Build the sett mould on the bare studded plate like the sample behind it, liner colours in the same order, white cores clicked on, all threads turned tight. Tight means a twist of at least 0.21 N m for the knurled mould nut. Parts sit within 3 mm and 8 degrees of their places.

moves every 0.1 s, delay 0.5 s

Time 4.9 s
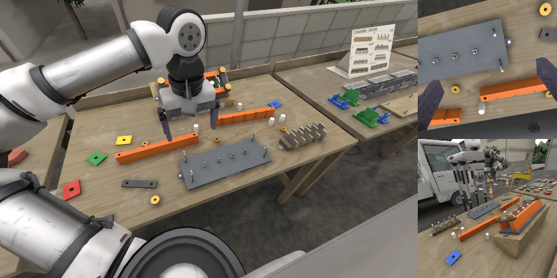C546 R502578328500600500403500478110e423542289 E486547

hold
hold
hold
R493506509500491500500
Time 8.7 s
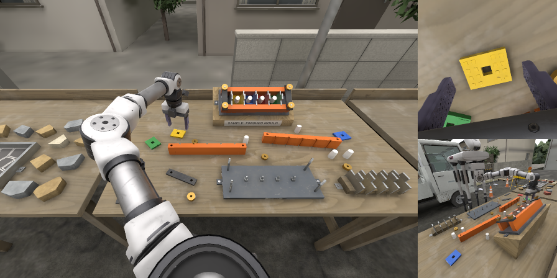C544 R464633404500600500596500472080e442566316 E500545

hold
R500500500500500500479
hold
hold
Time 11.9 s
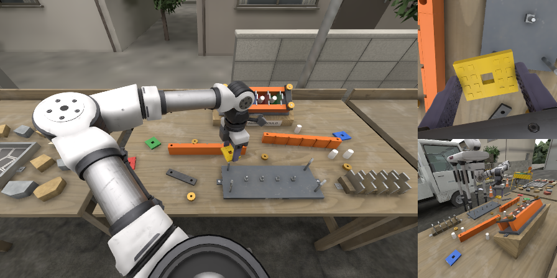C544 R525615344500600500527500404063e442547310 E500545

R503513496
R501504499500501500500
hold
hold
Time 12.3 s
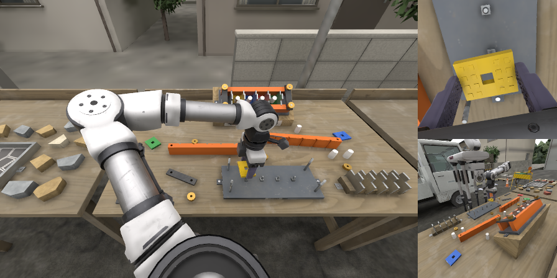C544 R536625334500600500503500400063e448552317 E500545

hold
R499501501
R498504502
R498505501
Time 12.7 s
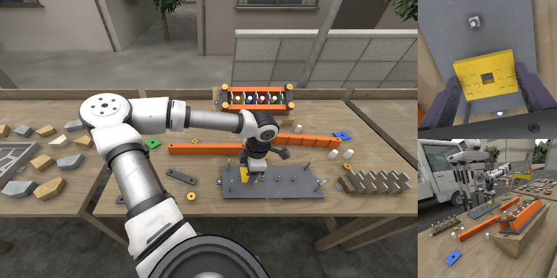C544 R537629333500600500499500400063e449553318 E500545

R499505500
R500505500
R501505500
R500505500
R500505500
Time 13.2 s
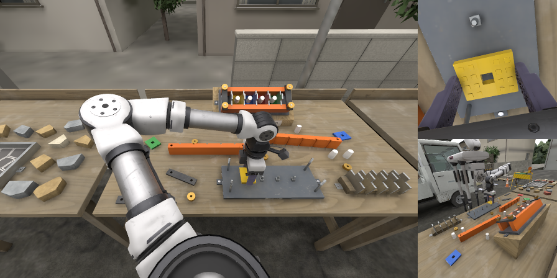C544 R537630334500600500499500400063e448554318 E500545

R500504500
R500504500
R500505500
R500505500
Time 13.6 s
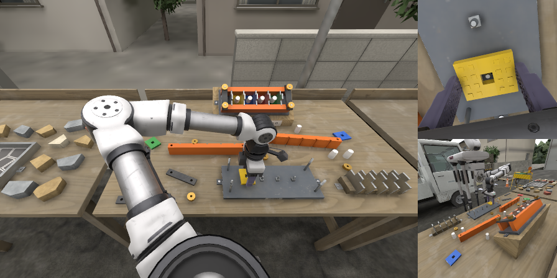C544 R537632334500600500499500400063e449555319 E500545

R500505500
R500505500
R500505500
R500505500
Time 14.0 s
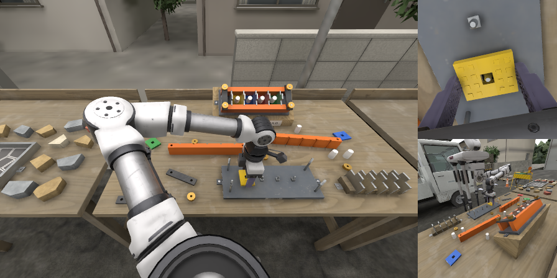C544 R537634334500600500499500400063e449556319 E500545

hold
R500500500
hold
hold
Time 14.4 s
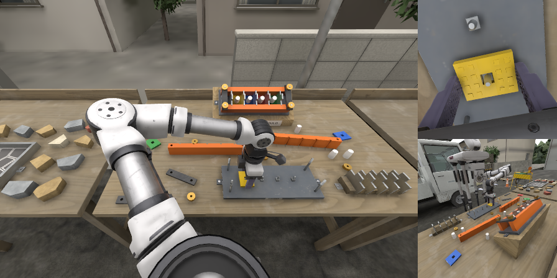C544 R537637334500600500499500400063e449557320 E500545

hold
hold
hold
R500500500500500500511
hold
R499500500
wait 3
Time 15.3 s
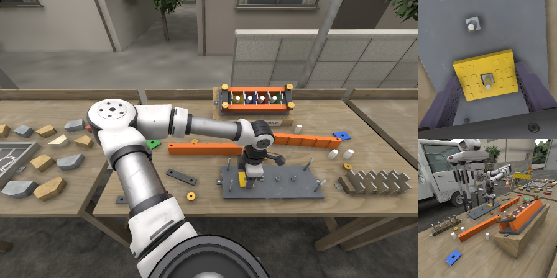C544 R537637334500600500499500400063e449558320 E500545

R499487500500499500500
R496473502500498500506
R488463507500495500500
R480460511500492500500
R472465516500491500500
